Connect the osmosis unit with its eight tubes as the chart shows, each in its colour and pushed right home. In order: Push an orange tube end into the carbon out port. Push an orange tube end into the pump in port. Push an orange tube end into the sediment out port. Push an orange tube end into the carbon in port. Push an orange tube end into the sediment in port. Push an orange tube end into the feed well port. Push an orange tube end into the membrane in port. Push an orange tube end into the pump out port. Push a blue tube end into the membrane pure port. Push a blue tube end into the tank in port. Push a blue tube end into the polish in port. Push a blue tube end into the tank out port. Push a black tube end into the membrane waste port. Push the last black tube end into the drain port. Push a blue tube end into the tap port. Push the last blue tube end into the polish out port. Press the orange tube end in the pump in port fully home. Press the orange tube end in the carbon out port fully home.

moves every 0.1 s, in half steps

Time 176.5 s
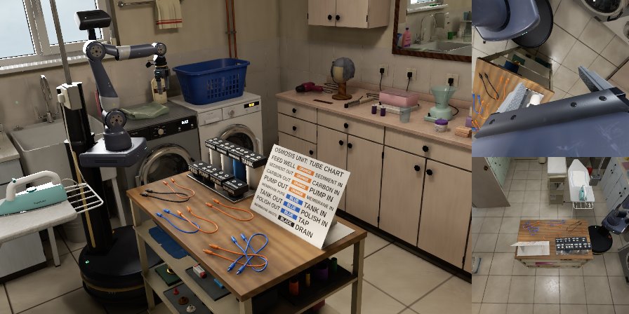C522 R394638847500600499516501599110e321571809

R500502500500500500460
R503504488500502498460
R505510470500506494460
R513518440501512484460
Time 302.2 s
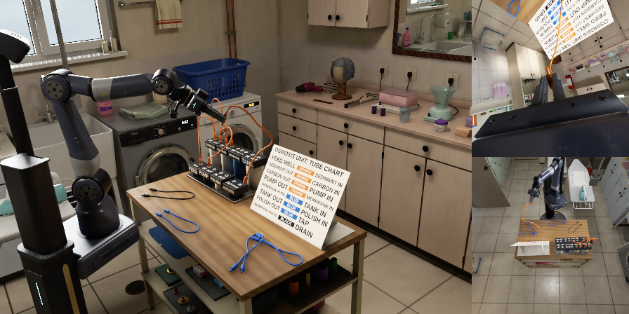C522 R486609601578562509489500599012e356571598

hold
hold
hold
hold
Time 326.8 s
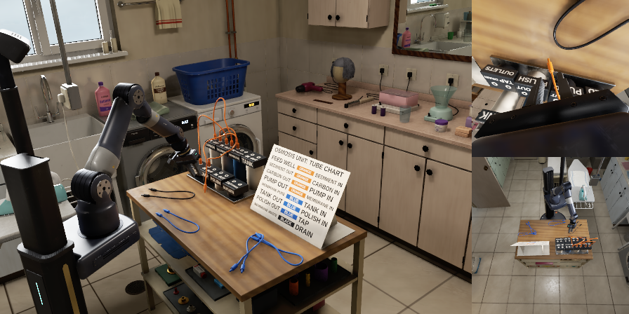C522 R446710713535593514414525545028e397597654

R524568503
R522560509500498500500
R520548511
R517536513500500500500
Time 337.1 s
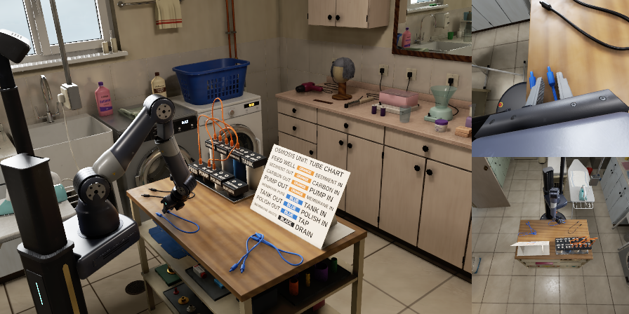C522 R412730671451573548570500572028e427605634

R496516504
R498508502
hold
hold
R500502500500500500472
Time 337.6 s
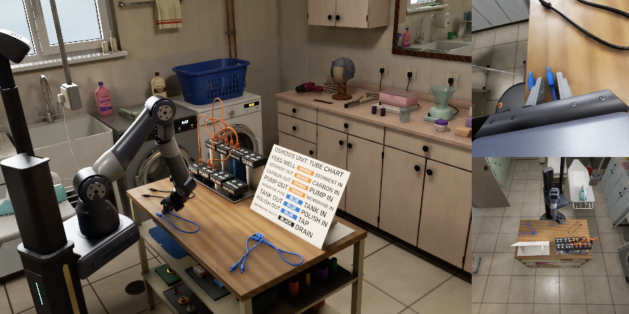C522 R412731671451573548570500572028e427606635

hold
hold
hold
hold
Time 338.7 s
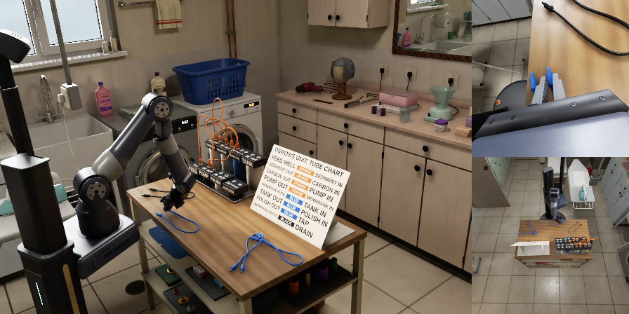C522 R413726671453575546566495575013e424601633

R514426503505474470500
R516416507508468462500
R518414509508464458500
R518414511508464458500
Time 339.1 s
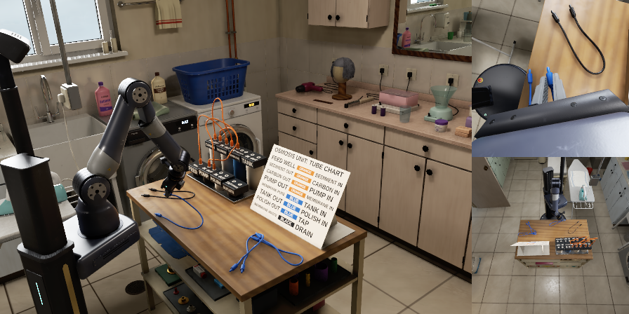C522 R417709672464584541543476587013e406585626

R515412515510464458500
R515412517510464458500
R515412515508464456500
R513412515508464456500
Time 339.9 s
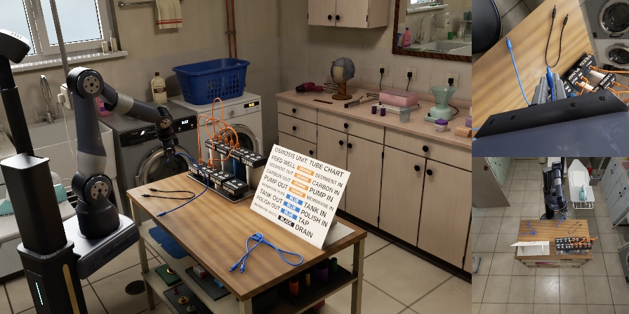C522 R423670679500590543470460586013e372571605

R523430521510464458500
R529448523510464458500
R537484526510466456500
R541522528510468458500
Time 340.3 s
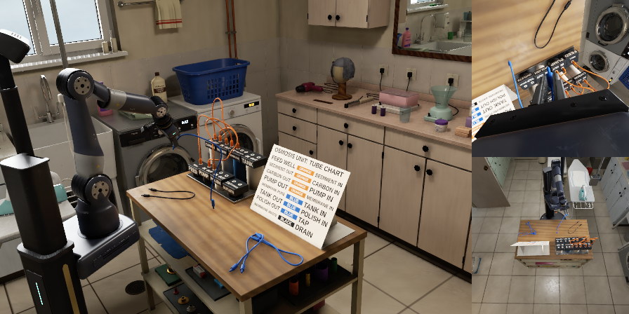C522 R430659684516585551436470571013e368571601

R551554532508472464500
R564570539505476470500
R580564543505484478500
R596550550503490484500
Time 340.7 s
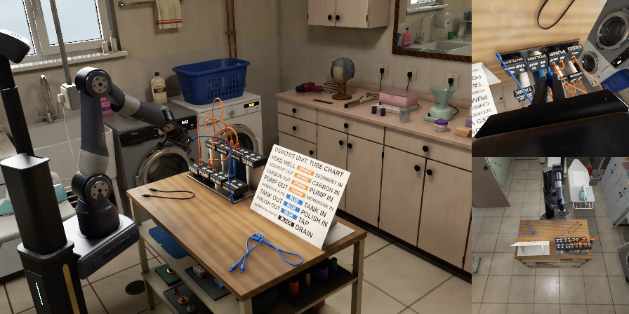C522 R443671692524578558419483556013e381573613

R606530556503492488500
R607518563502492490500
R603510564504492490500
R601506570505492488500
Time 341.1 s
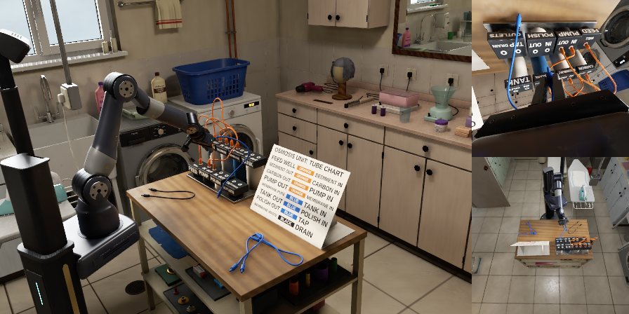C522 R466675706526575561414489549013e399582627

R597506574503492488500
R595506580503492488500
R588508586505492488500
R578512587504492490500
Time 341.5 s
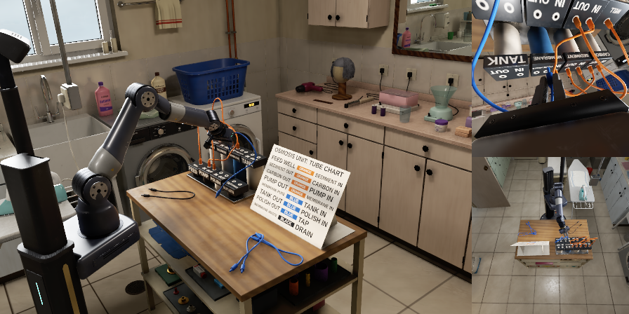C522 R487676723528571564410497543013e413596638

R565516579504494492500
R549520566502496494500
R530518545502498496500
R513512525
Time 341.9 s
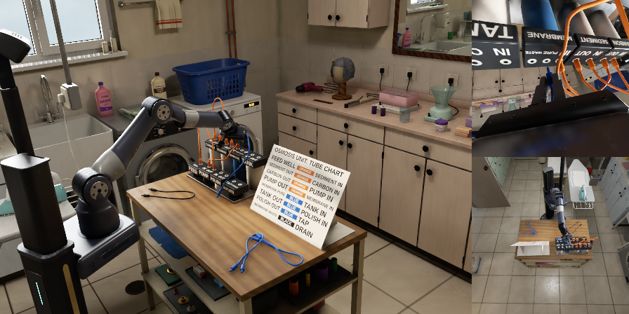C522 R499679737529569566408500540013e422610647

hold
R500502502500500500500
hold
hold
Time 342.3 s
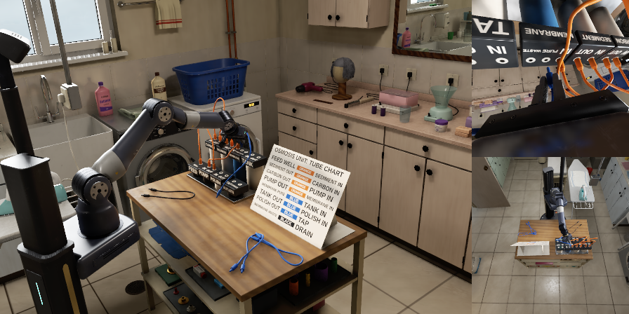C522 R499680739529569566408500540013e423612648

hold
hold
hold
hold
hold
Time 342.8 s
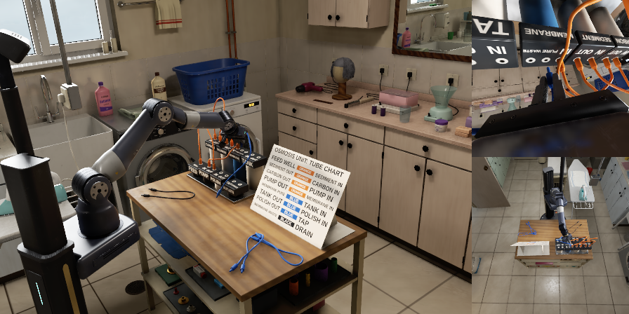C522 R499680739529569566408500540013e423612648

hold
R498508498
R498514498500500498500
R498518498
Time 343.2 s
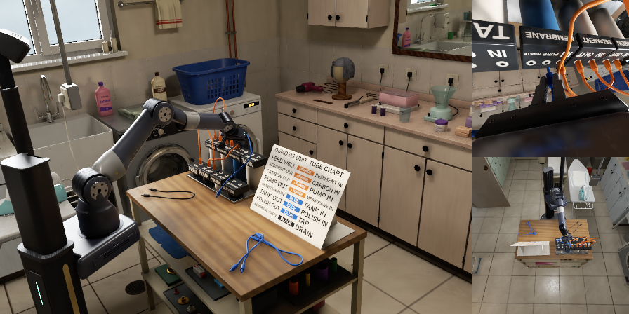C522 R499682739529569566408501540013e423612648

R500518498
R500516498
R500514498
R498512498
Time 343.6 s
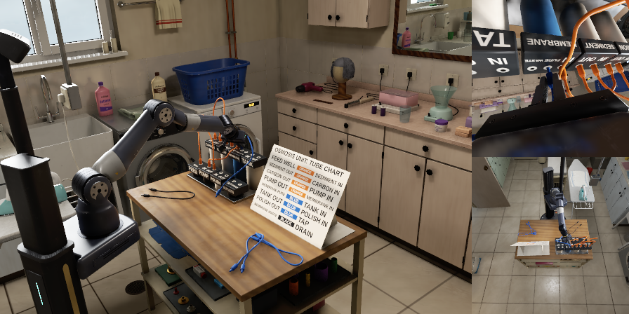C522 R499685739530569567408501540013e423613649

R498510498
hold
hold
R498516498
R498524498498500500500
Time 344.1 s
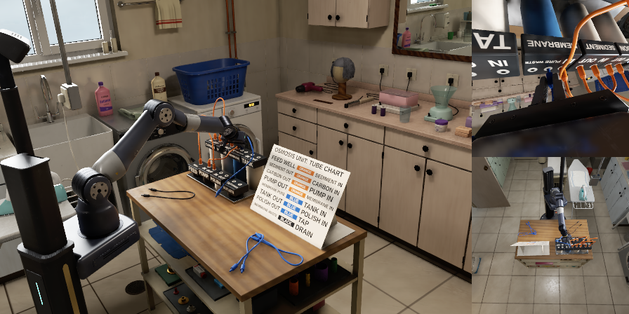C522 R499685738530568567408501540013e423613649

R498530498
R498530498
R500530498
R500526500
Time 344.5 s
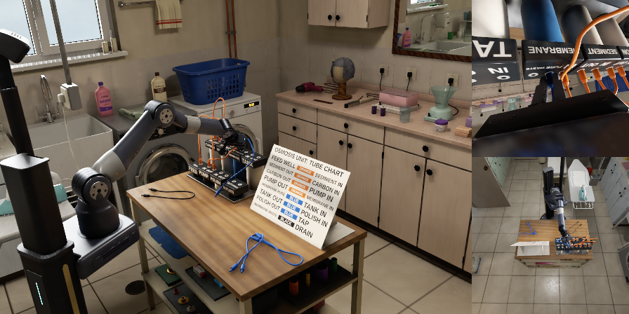C522 R499688739530567567408502540013e424614649

R498512498
R498504498
R498500498
R498498498
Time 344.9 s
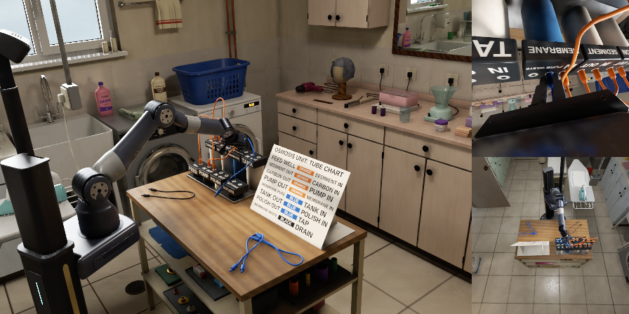C522 R499688739530568567408501540013e424614649

R498496498
hold
hold
R498496498500498500515
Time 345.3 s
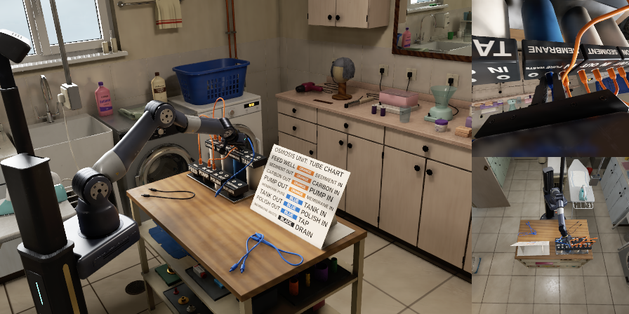C522 R499688739530569566408501540013e424614649

hold
R498498498500500500500
hold
R496502494
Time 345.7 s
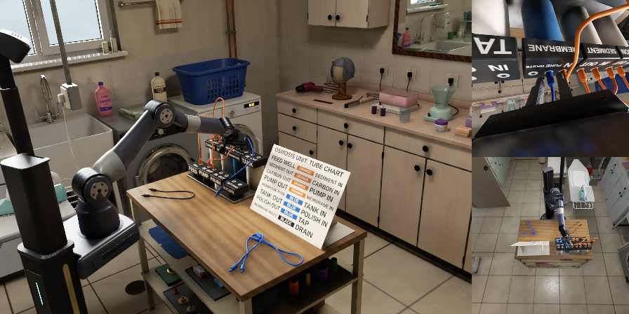C522 R499687738530569566408501540028e423614649

R493498486
R481490469
R464486446498502502500
R451480430496510506500
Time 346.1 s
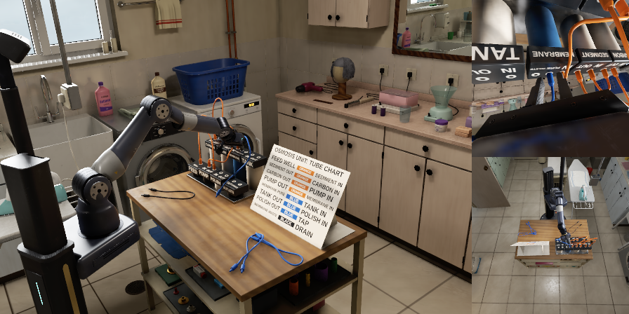C522 R495685732530569566408501540028e420606645

R439482425492520512500
R435486429485528517500
R437488435481536523500
R439488437479542527500
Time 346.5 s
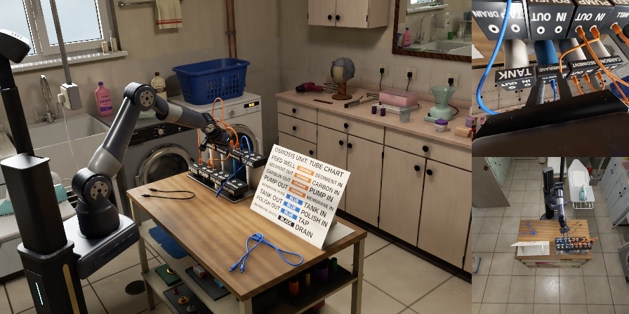C522 R481681716533578553419495558028e408592637

R443484438477544527500
R448492440477544527500
R456506440477544527500
R464528446477544527500
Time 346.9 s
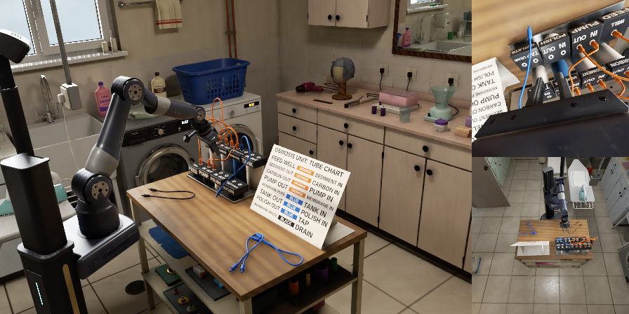C522 R470679703529591529443492582028e401586634

R474554455477544527500
R481570469479540523500
R489574480483532519500
R493564488487522513500
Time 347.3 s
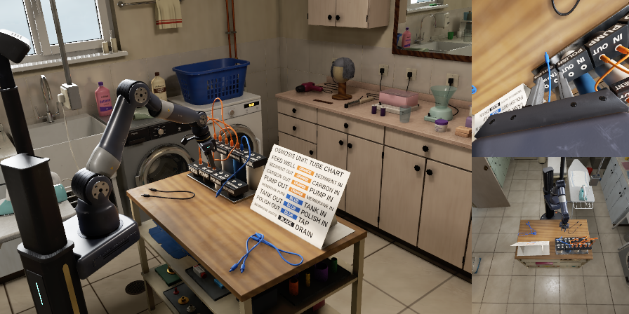C522 R465693696518598507471498596028e405591640

R498544494494510506500
R498524500498504502500
R500510500
hold
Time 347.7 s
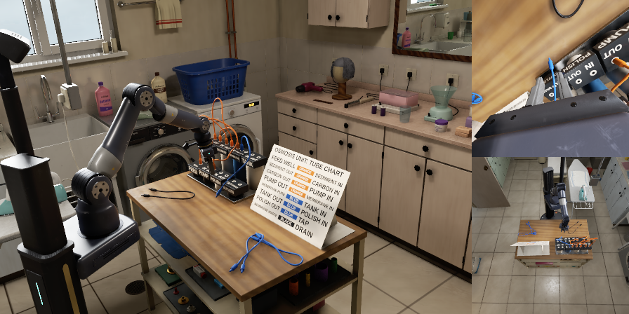C522 R465699695515599503476500597028e408595643

hold
hold
R500518500502500498500
R502540500
R502562498500500496500
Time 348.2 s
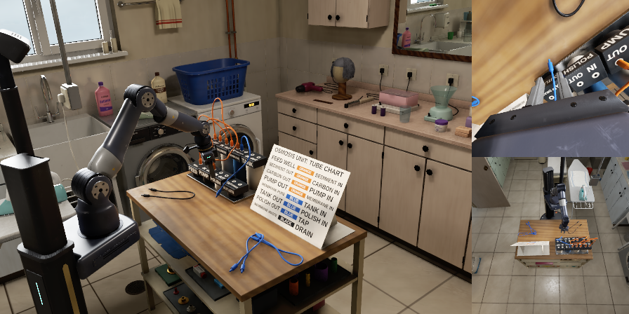C522 R465704695516599504476500597028e409596644

R504574498502502494500
R510574502502502494500
R516570503
R518556503500500498500
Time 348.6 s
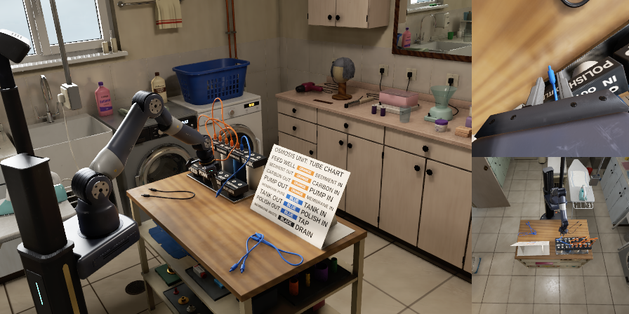C522 R468720696519598504477500597028e414604649

R518540503
R514528503
R510518502
R504510500
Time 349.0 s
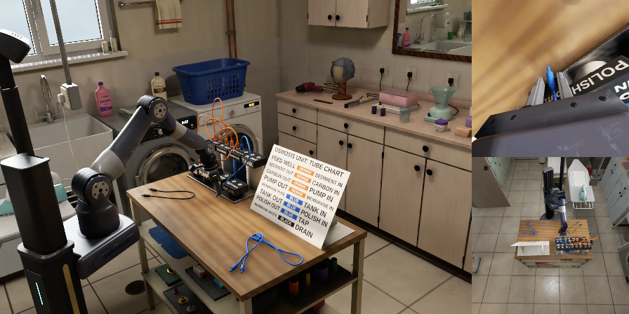C522 R471725697519598505477500597028e417609651

hold
hold
R500500500500500498472
hold
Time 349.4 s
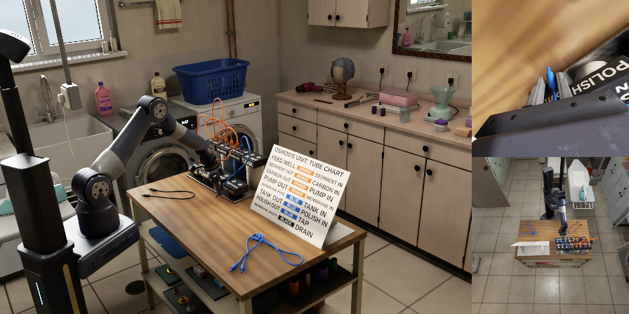C522 R471725697520598505477500597022e417609651

hold
hold
hold
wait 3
R498492498502498500500
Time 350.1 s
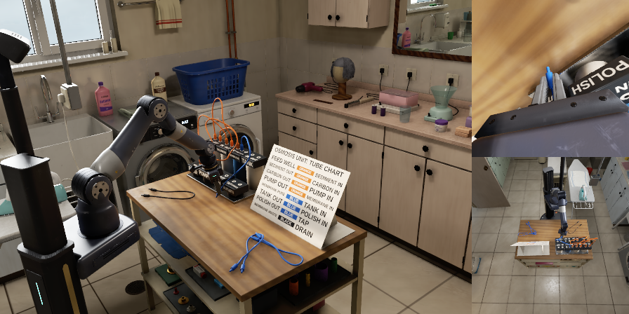C522 R471725697520598505477500597012e417609651

R496480498502496498500
R494456498504490494500
R498434496508482492500
R510410492513474487500
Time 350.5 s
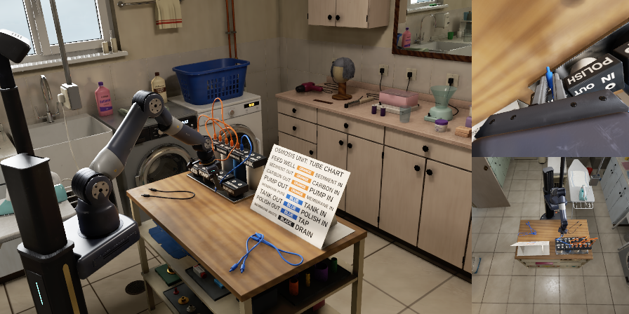C522 R470716696523597510469497595012e413602647

R524398493515468483500
R540390494515464481500
R552394496517462481500
R564402507517462479500
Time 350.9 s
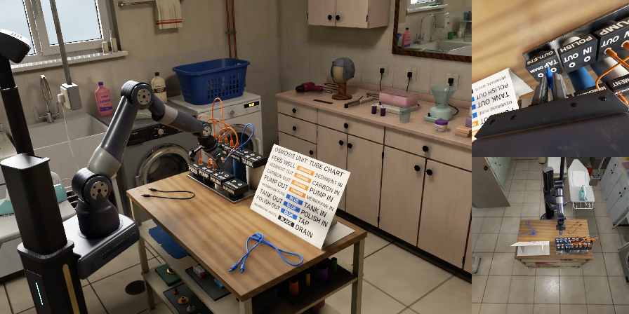C522 R478692695531591529444493583013e408590634

R573414521517462477500
R582436541519460477500
R586458560519460479500
R585482576517460479500
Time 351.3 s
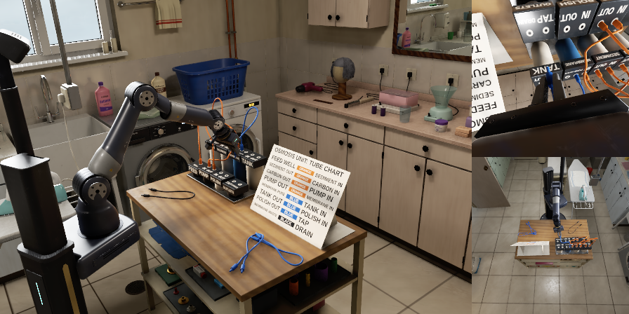C522 R495677703533580550422494562013e414593632

R579500583517462479500
R561514577515470483500
R543520564511478486500
R524518543506488492500
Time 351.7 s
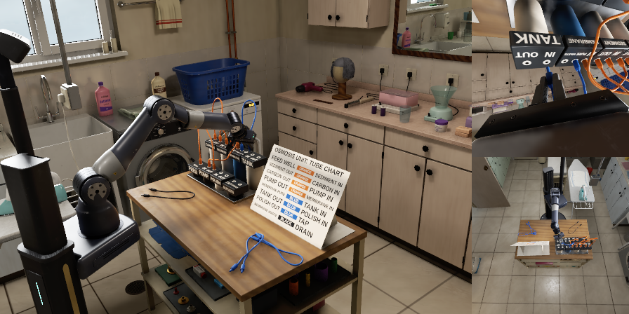C522 R510679720529571564409500541013e427608639

R513514525
R504506510
hold
hold
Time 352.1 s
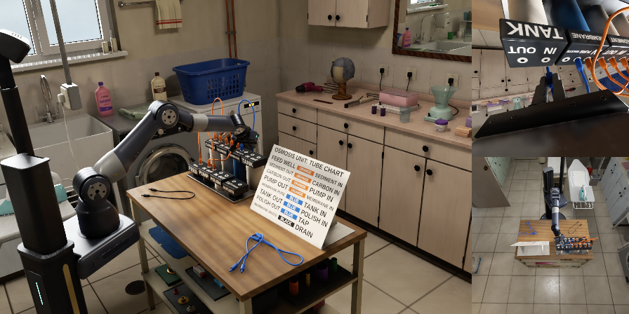C522 R512680723529569566408500540013e429612641

hold
hold
hold
R498506498
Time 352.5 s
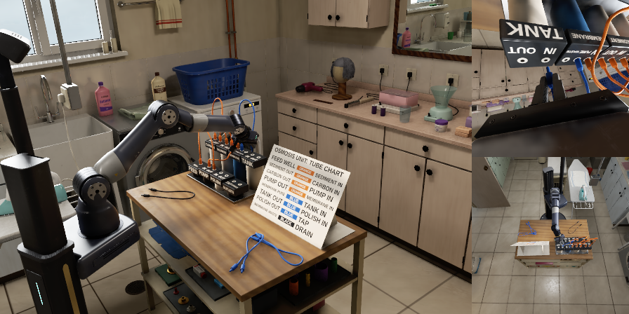C522 R512680723529570566408500540013e429612641

R500512498502500498500
R500518498
R498518498
R498516498
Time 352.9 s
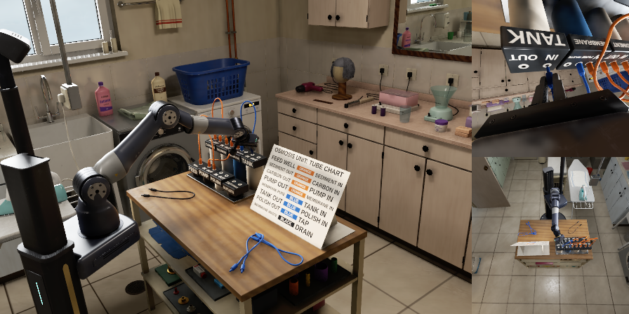C522 R512684723529569566408501540013e429613641

R500514500
R500510500
R498506498
hold
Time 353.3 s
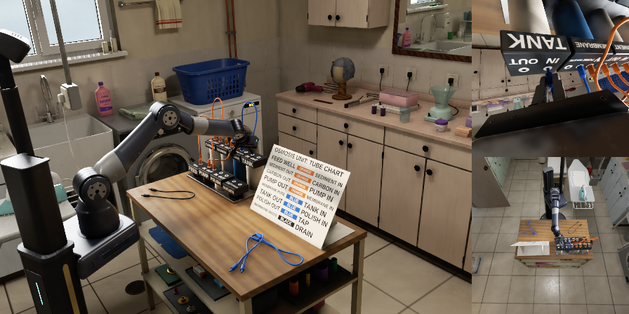C522 R512685723530568567408501540013e429613641

R500504498498500500500
hold
hold
R500514498
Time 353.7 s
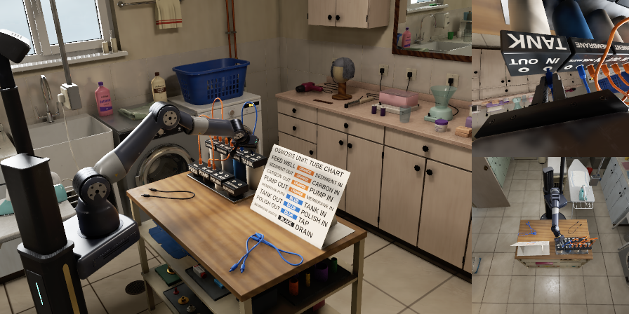C522 R512685723529569566408501540012e429613641

R500524498
R500528498
R500528498
R500528498
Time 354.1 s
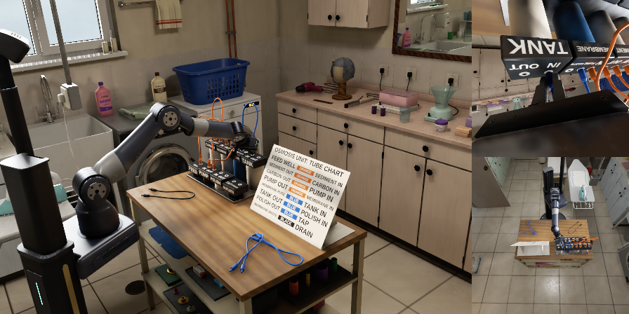C522 R512688723530568567408501540012e430614641

hold
R498512498
R498504498
R498500498
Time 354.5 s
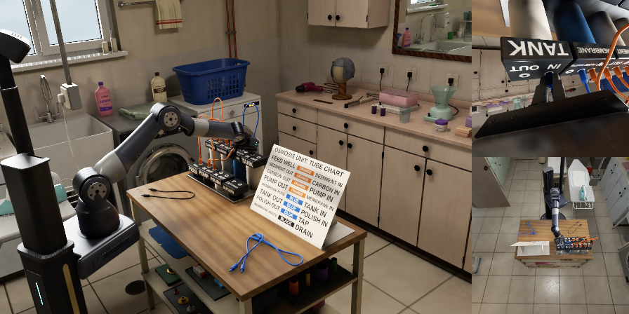C522 R512688723530569566408501540012e430614641

R500498498
R500496498
hold
hold
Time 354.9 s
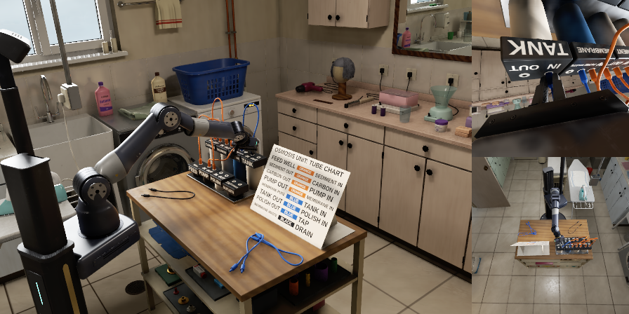C522 R512688723529569566408501540012e430615642

R500496498500500498516
hold
hold
hold
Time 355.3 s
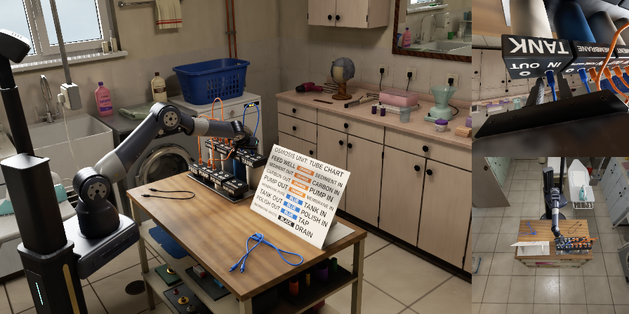C522 R512687723530569566408502540028e430614641

R496500494
R491498486
R479492467
R462484444498500502500
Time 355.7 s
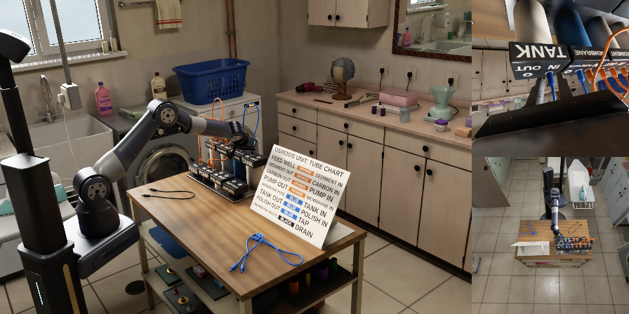C522 R508686718530569566408502540028e428610639

R445480424494500504500
R432484411486502507500
R430492401477502513500
R437500389471502519500
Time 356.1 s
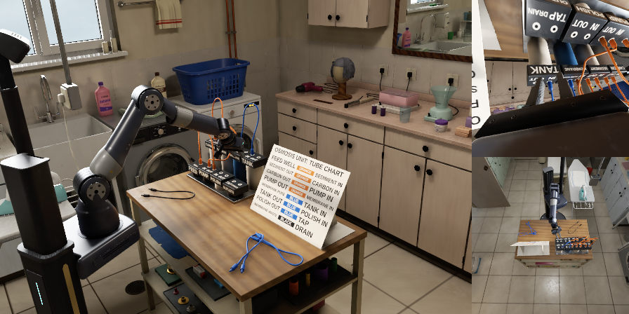C522 R494682698525578557409500541028e418595630

R455512380467504521500
R471520375465504521500
R483526371465504519500
R490532367463506520500
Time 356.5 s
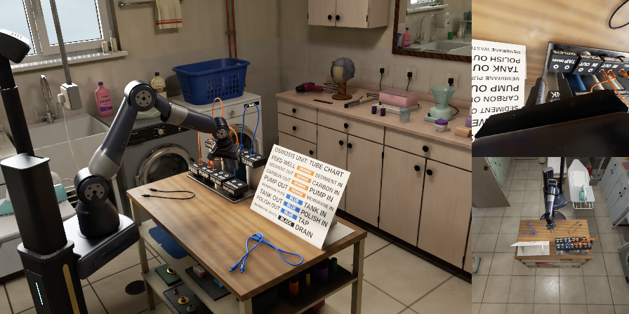C522 R488686670515593535410497544028e414589621

R496534368463506520494
R500534368463504520500
R502536368465504521500
R506538368465506519500
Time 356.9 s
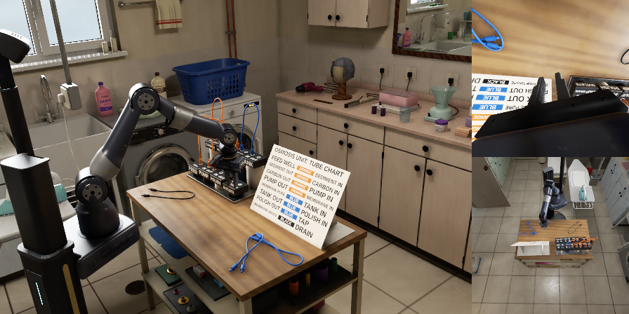C522 R487692646502599513412496548022e419590616

R507538370463504518500
R508538368463504520500
R509540370465506521500
R509540370465506519500
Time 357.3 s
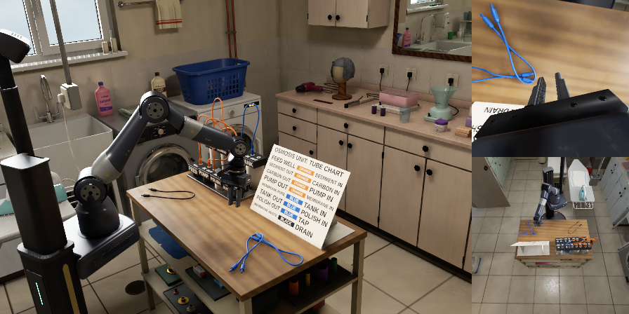C522 R489701614486598485415496553022e428597611

R507540374463504518500
R507540374463504518500
R509544372465504519500
R509546376465504519500
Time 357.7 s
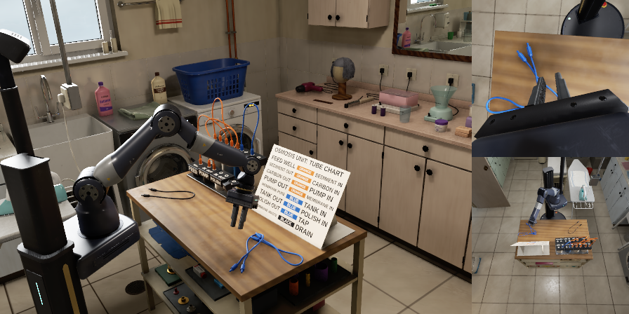C522 R491709587472588462417498556022e438607605

R507552388467504517500
R506558410473504513500
R505552440482502507500
R501538466490500504500
